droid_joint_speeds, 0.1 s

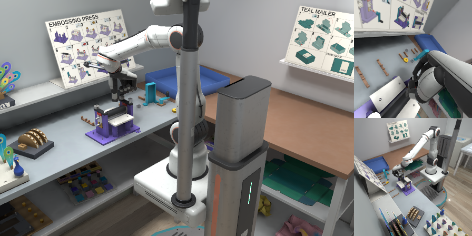R joints -7 -1 118 -61 68 75, 551 -63 136, 0 -1 -100, 43 -90 1, 10, tips 26 46 154, 25 92 157, 9 62 106, -14 57 94, -30 56 85. Torso joints 401. Base. Camera -752 970 889, 60 -66 -46, -73 -68 2

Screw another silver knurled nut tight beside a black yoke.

[0.07, -0.02, 0.02, 0.02, -0.05, -0.04, 0.92, 0.000, 0.000, 0.000, 0.000, 0.000, 0.000, 0.000, 0.000, 0.000, 0.000, 0.000, 0.000, 0.000, 0.000, 0.000, 0.000, 0.000, 0.000, 0.00]
